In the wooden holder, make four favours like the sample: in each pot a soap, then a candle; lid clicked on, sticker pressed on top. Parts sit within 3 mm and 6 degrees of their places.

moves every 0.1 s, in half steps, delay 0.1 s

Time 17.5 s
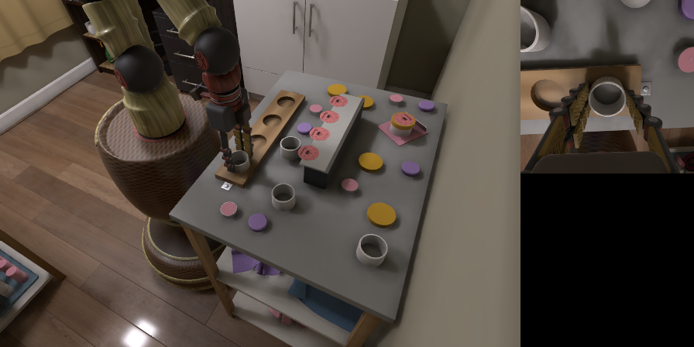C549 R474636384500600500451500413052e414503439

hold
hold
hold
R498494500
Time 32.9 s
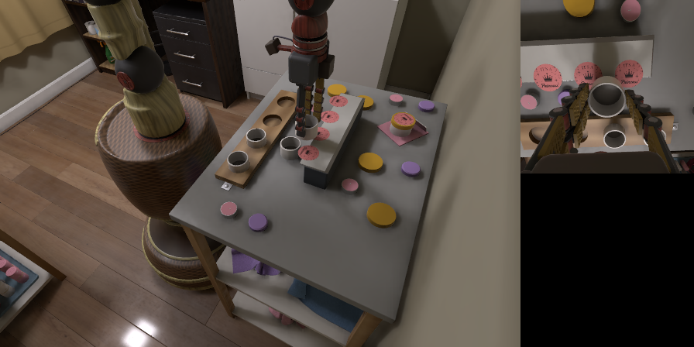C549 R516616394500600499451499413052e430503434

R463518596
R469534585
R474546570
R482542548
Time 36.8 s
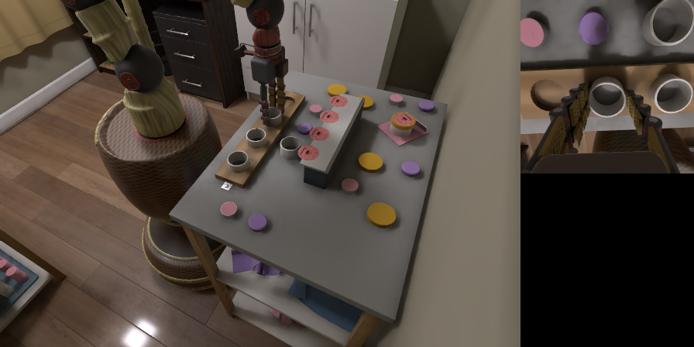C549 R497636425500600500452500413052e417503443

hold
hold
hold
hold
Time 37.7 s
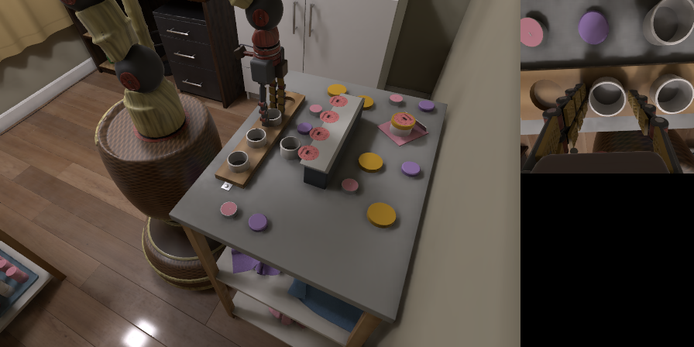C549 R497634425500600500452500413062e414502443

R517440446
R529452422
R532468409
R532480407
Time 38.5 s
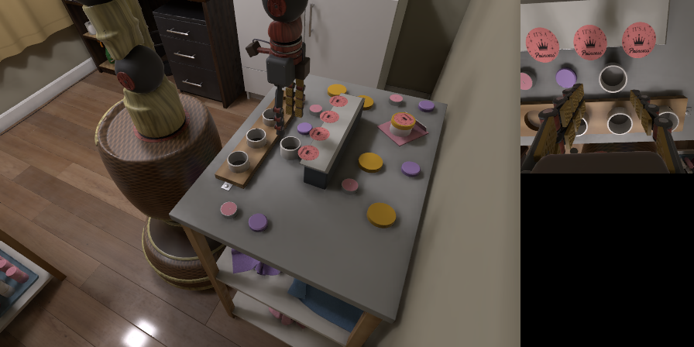C549 R507621397500600501452501413068e425502436

hold
hold
hold
hold
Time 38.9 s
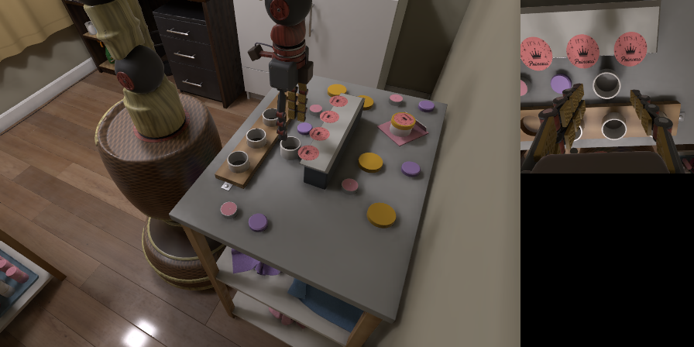C549 R508621396500600500451500413068e425502436

hold
R498498502
hold
hold
hold
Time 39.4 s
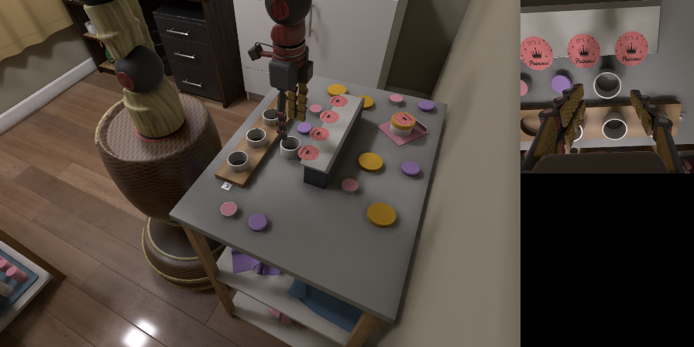C549 R508621396500600500452500413068e425502436

R498520498
R500544498
R500560498
R500560498500498500491
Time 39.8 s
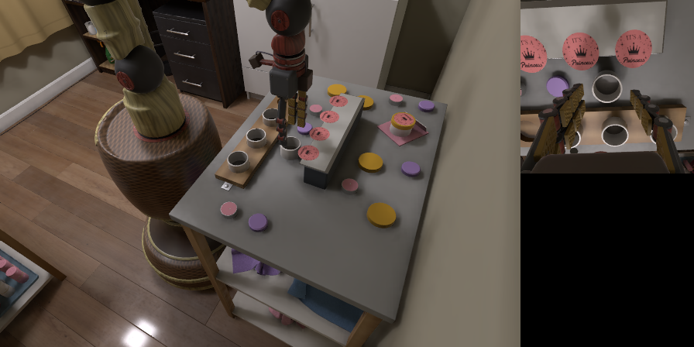C549 R508629396500600500451500413068e429504434

R496550501
R496536501
R498516500
hold
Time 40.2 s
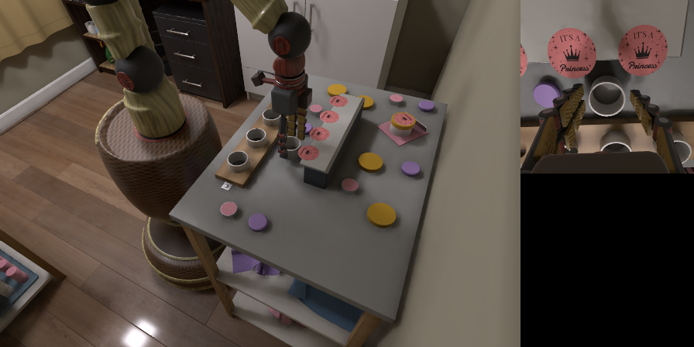C549 R508638395500600500452500412065e433506432

hold
R498496500500500500490
hold
R498498500
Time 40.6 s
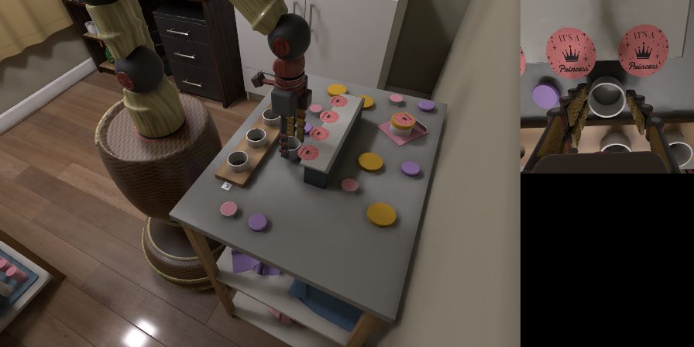C549 R508637395500600500452500412053e433506432

hold
hold
R498498500500500500496
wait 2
R498474500
R498448500
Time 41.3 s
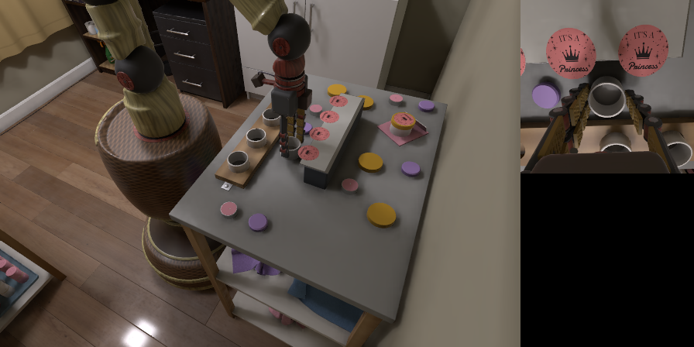C549 R508636395500600500452500412052e432506433

R498416500
R499402508
R507416541
R518444578
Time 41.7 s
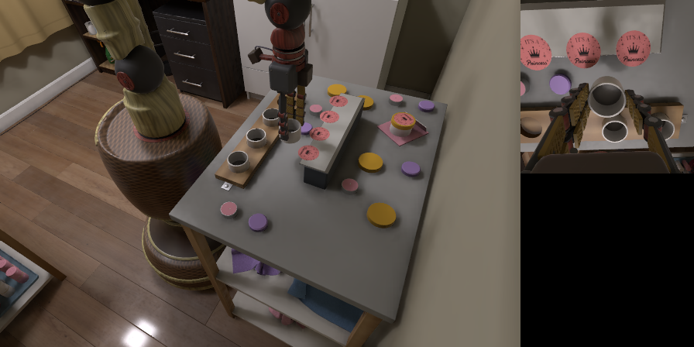C549 R508619399501600500452500412052e424502437

R523478604
R522498612
R521514614504500499500
R520522610
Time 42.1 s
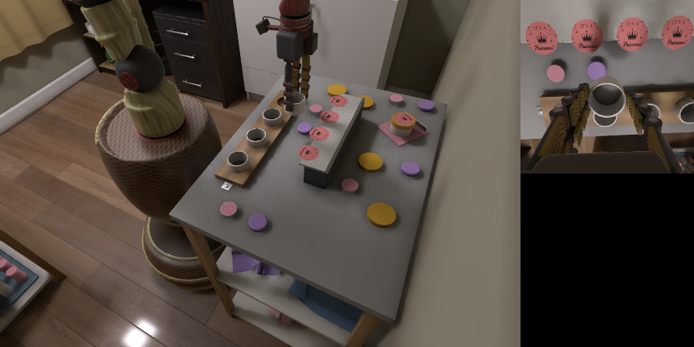C549 R513618421500600499452499412052e423501441

R518532602
R518536588
R511536563
R506530535
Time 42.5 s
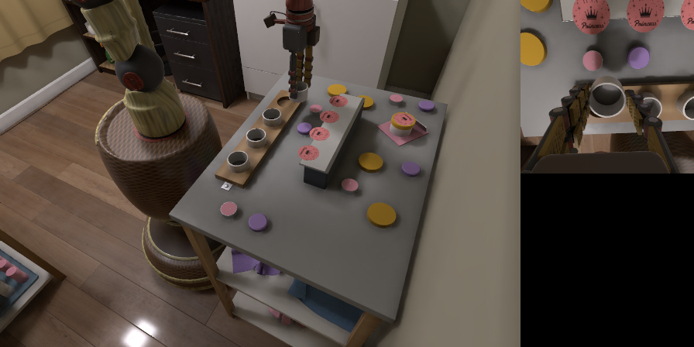C549 R517624438500600499452499412052e427502443

R501516514
hold
hold
R498498498
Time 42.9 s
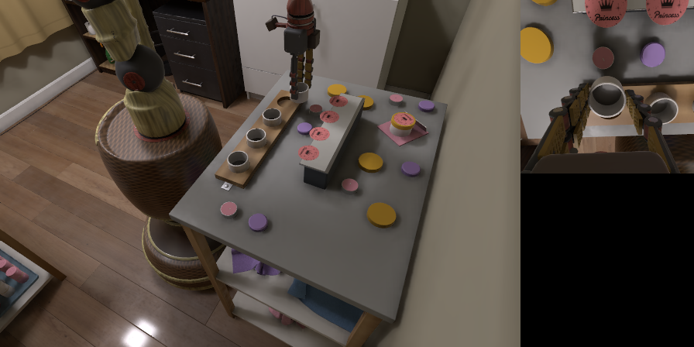C549 R518627441500600500452500412052e429503444

hold
hold
hold
R497496496
hold
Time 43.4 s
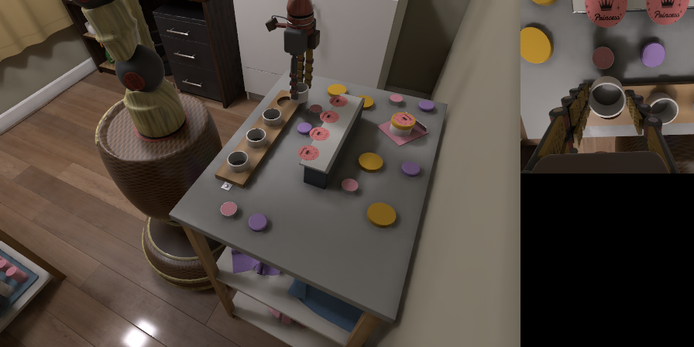C549 R518627441500600500452500412052e429503444

hold
hold
R487500504
R474504511
R464508517
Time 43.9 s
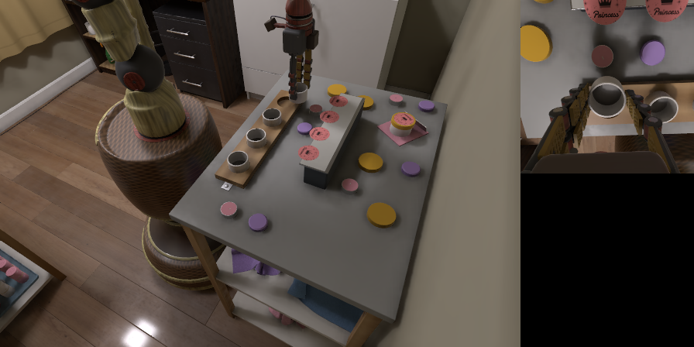C549 R515628442500600500452500412052e427503444

R460508517
R466506514
R475504511
R489508504
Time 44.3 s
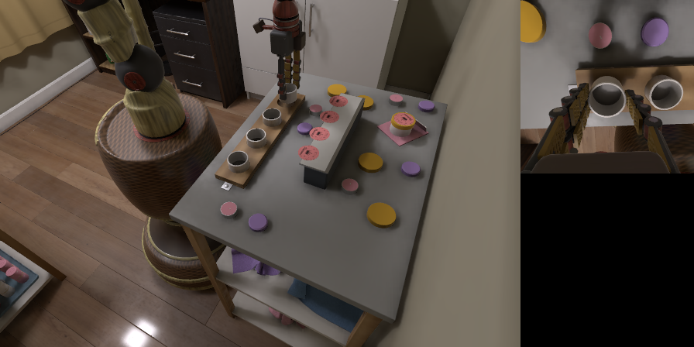C549 R509630445500600500452500412052e422503445

R494512501
R498514498
R498510498
R498508498
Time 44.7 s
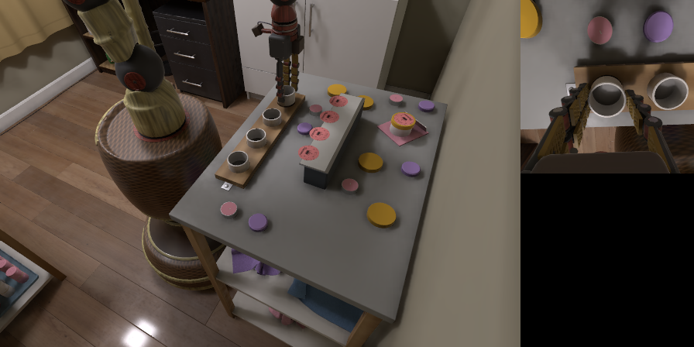C549 R508633446500600500452500412052e424503445

R498506498
hold
hold
hold
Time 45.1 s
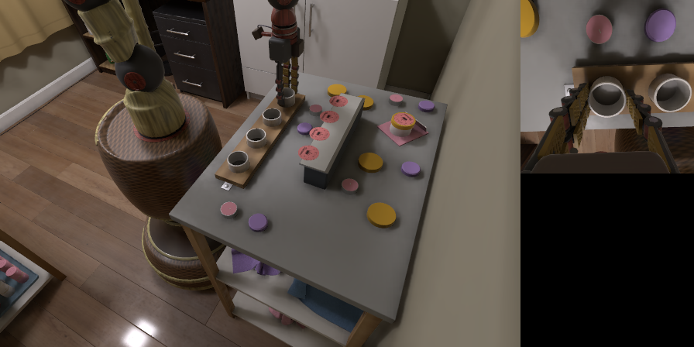C549 R508634446500600500452500412052e425503445

hold
R500504498
R500510498
R498510498
R498506500500500500510
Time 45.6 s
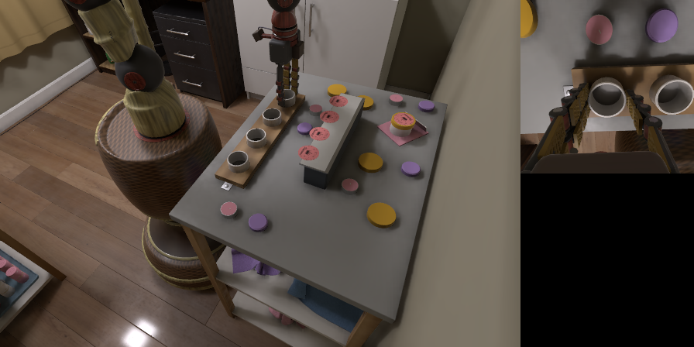C549 R509636446500600500452500412052e426504445

hold
hold
hold
hold
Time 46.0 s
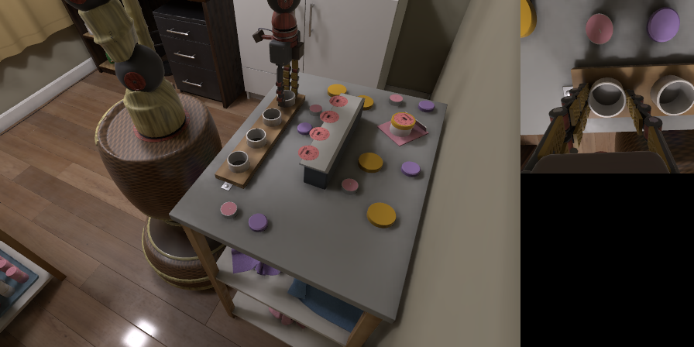C549 R509637446500600500452500412056e426504445

hold
R498494498
R498474498
R504452497500500500495
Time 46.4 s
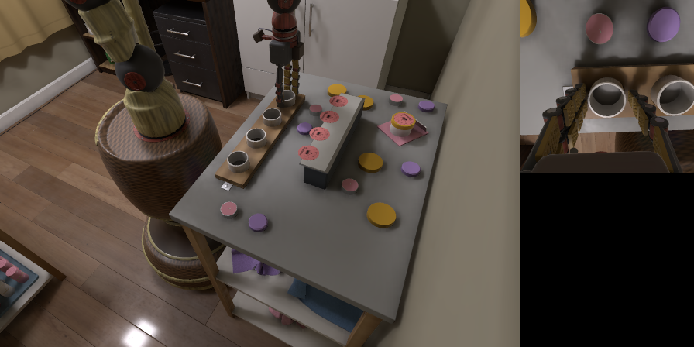C549 R509635446500600500452500412062e425503445

R529438493
R559438489
R587450488
R601466486
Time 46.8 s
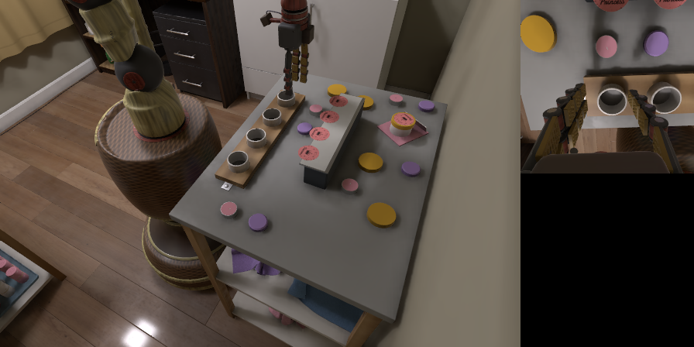C549 R517624445500600500452500412060e426503445

R607482485
R607490483
R607494485
R607496485
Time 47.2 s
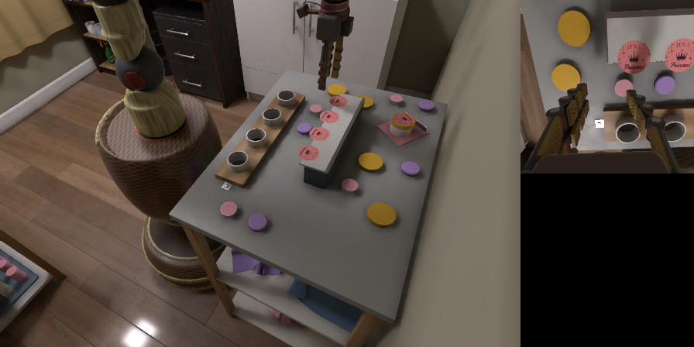C549 R543621441499600500452499412057e449508444

R607498485
R607498485
R607500485
R607504483
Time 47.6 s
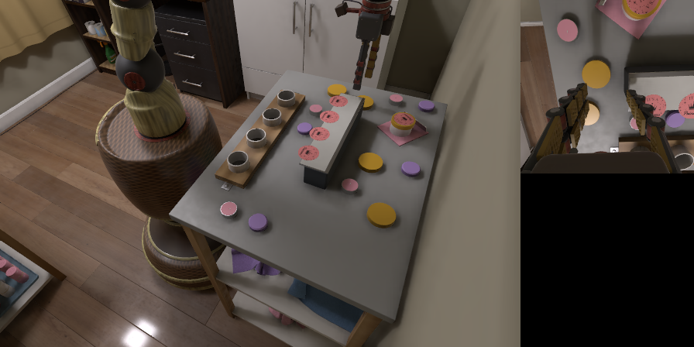C549 R563621439499600500452499412057e463514443

R607514483
R605520485
R605524485
R603524485
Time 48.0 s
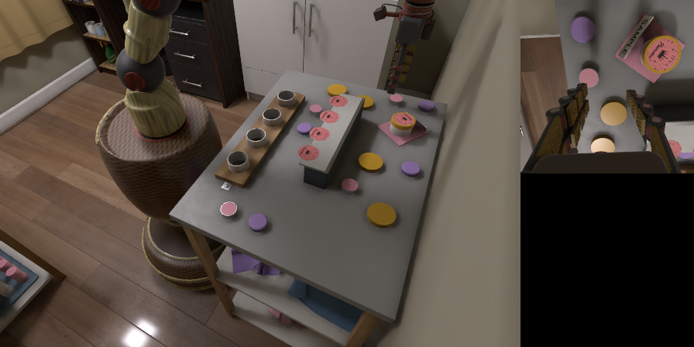C549 R586624436499600500452499412057e483527441

R597524487
R585522489
R563516491
R539508493
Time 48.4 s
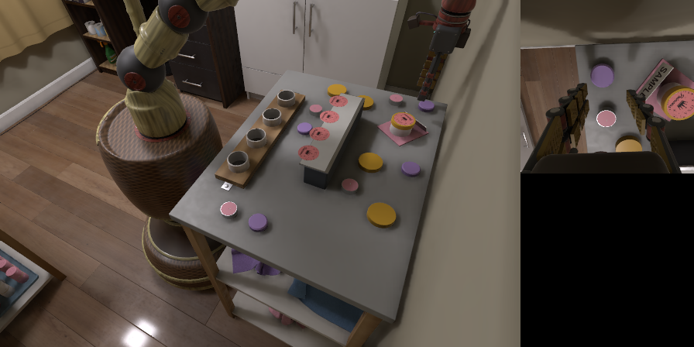C549 R608630433499600500452499412057e503550439

R518500497
hold
hold
hold
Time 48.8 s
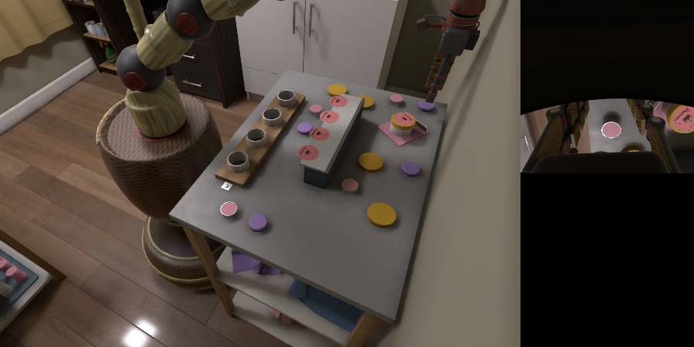C549 R610631433500600500452500412057e505553439

R497522496
R495542495500500498491
R495550497
R496534499
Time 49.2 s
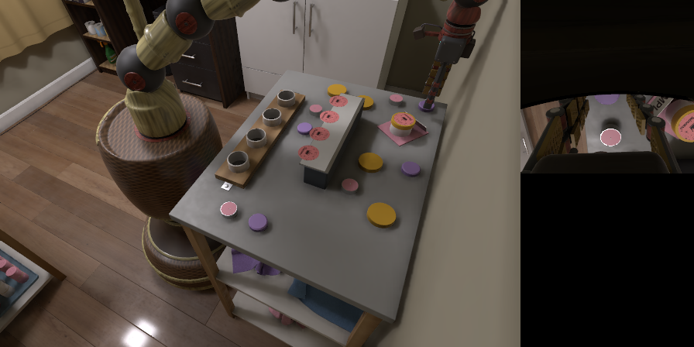C549 R610637432500600500452500412057e505553439

R496518499
hold
hold
R498496498500500500489
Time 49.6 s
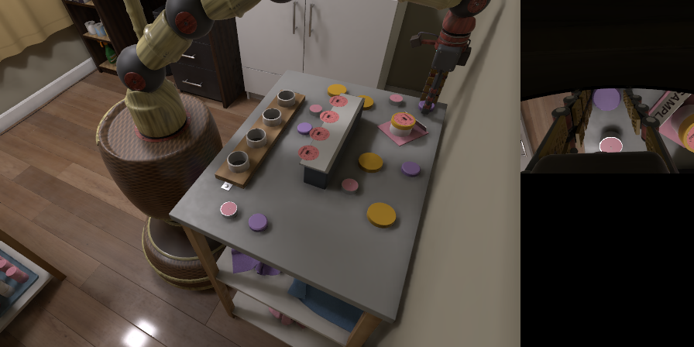C549 R610641432500600500452500412048e506554439

hold
hold
hold
hold
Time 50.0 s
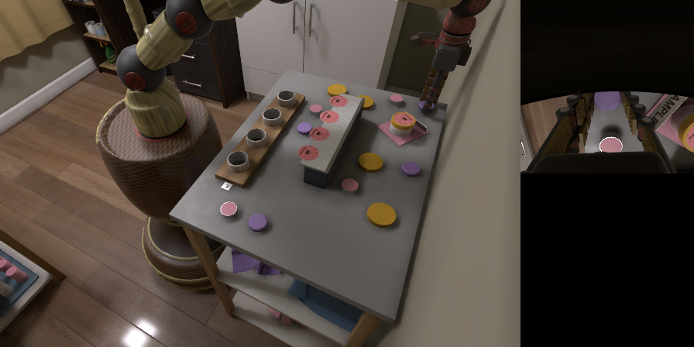C549 R610641432500600499452500412041e506554439

R496498499502500500494
hold
hold
hold
R496474499
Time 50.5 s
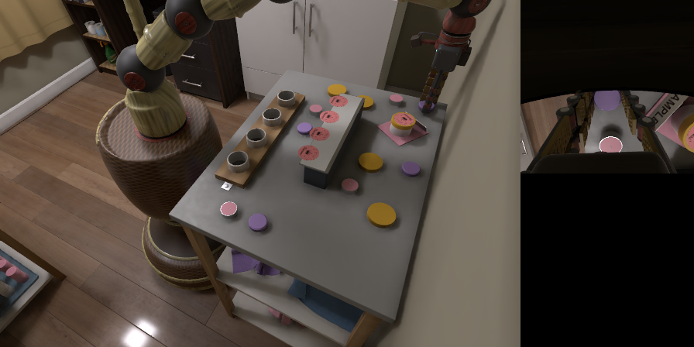C549 R610641432500600500452500412041e506554439

R490450500
R464430502
R432432504
R406440507
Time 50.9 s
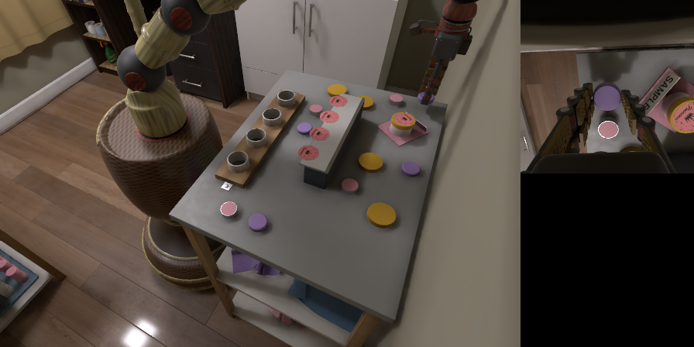C549 R603630433501600500452501412041e498543439

R394452507
R392462507
R392464509
R390472510
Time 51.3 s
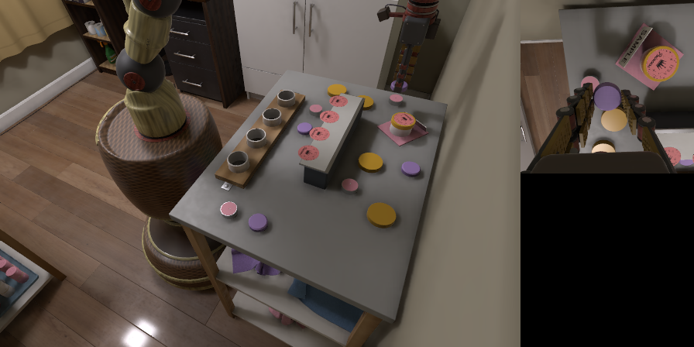C549 R581621435502600500452501412041e478524441

R388482510
R386492508
R386496508
R384496509
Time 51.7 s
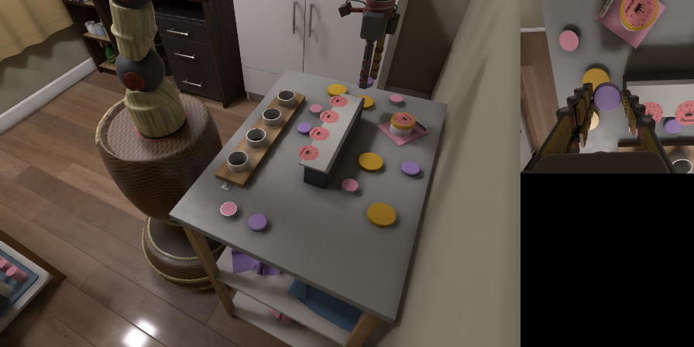C549 R560620437501600500452501412041e464514442

R386496508
R386496508
R388500508
R396510509
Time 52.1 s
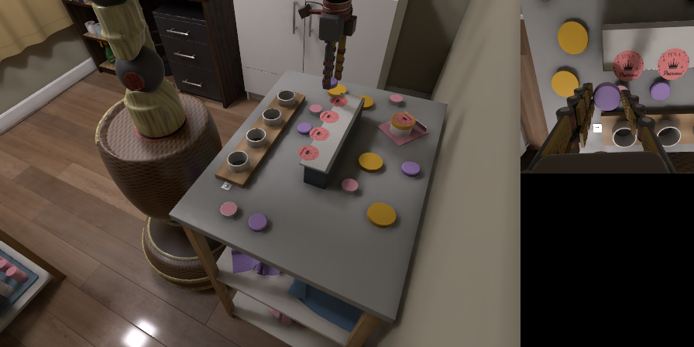C549 R536620439501600500452501412041e443506443

R408520507
R434522504
R458516502
R480508500
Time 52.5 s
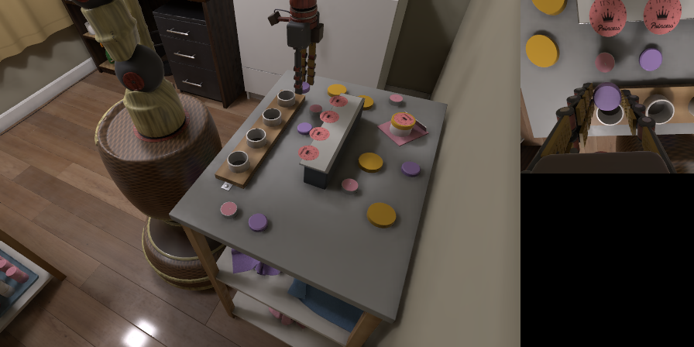C549 R518624441501600500452500412041e428503444

hold
hold
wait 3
R498496498
hold
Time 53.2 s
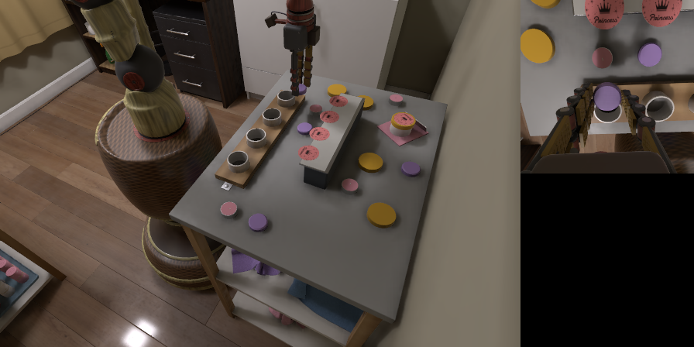C549 R518625441500600500452500412041e427503444

hold
R487500506
R474506513
R465510519
R463510519500500500500
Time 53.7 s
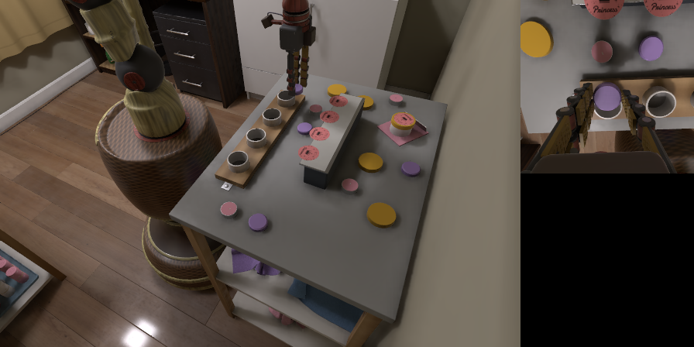C549 R514626443501600500452500412041e424503444

R466508516
R475506511
R487510506
R496514501
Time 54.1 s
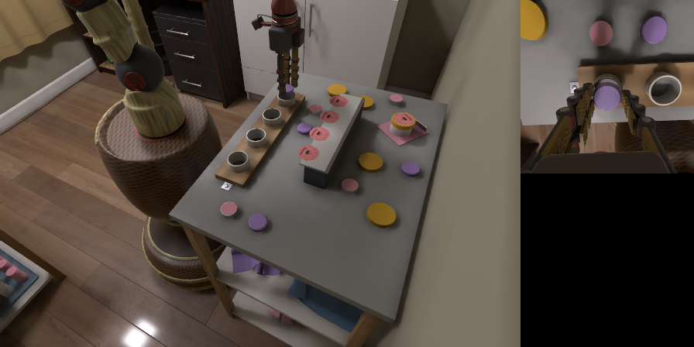C549 R509629446500600500452500412041e421503445

R498514498
R498512498
R498506498
hold
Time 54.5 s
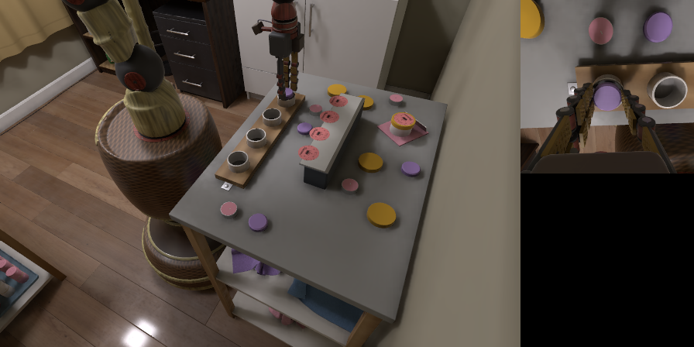C549 R509632446500600500452500412041e423503445

hold
R498496498500500500510
hold
hold
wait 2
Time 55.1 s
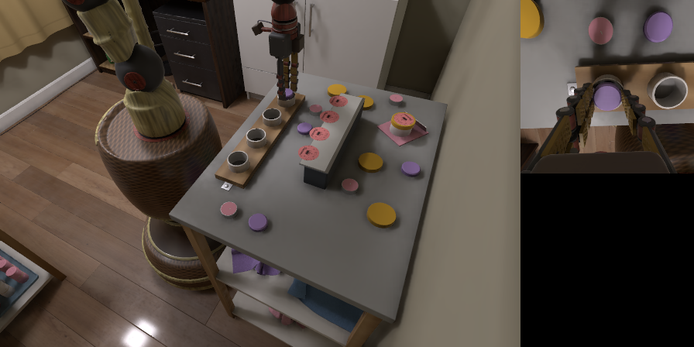C549 R509632446500600500452500412043e423503445

hold
R500494498
R501480494
R503466485500500500506
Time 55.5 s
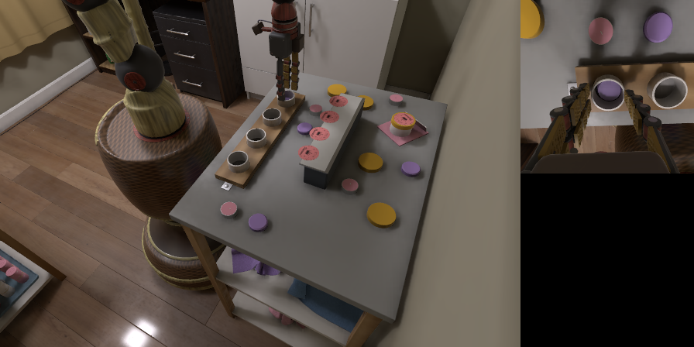C549 R509631446500600500452500412051e423503445

R513460459
R523464435
R530472417
R531476413
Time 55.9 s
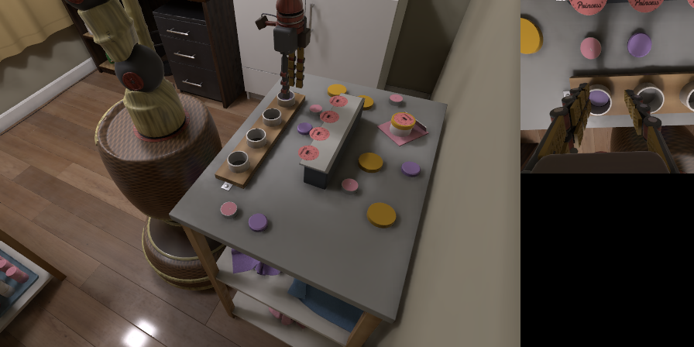C549 R513623434500600500452500412054e424502443

R528480418
R525486426
R518492444
R511496461
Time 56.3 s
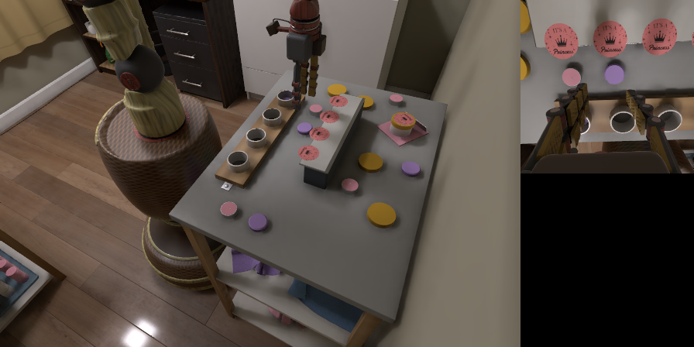C549 R519621420500600501452501412057e428503440

R505498481
hold
hold
hold
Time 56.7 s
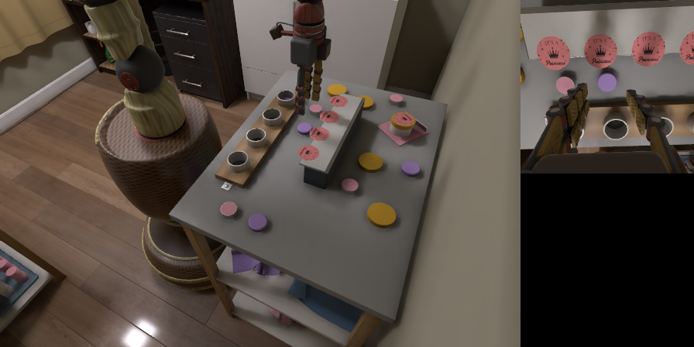C549 R520621417500600500452500412057e430503439

hold
hold
R498498500
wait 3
R498516498
R498534498
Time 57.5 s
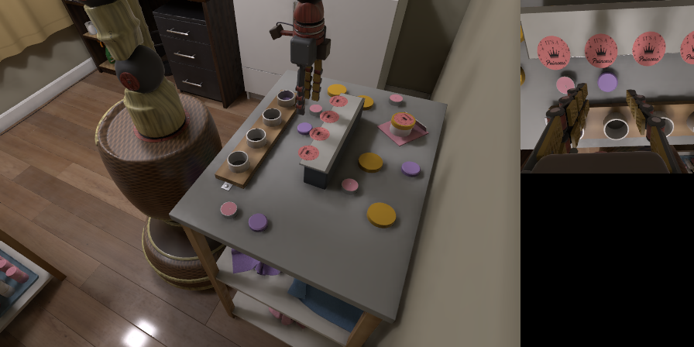C549 R520621417500600500452500412057e430503439

R496552499
R498556498
R496558499
R498550498500500498491
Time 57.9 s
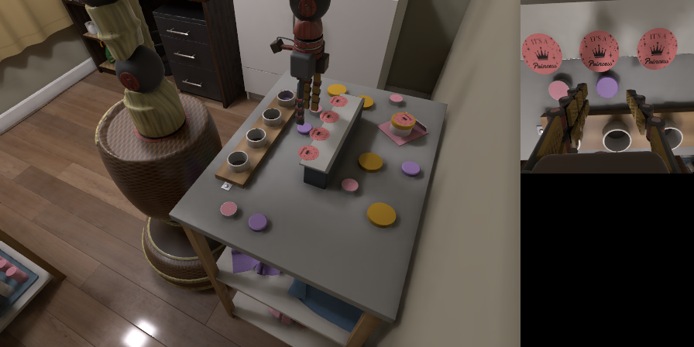C549 R520632417500600500452500412057e437506437

R498538498
R498526498
R496514501
hold
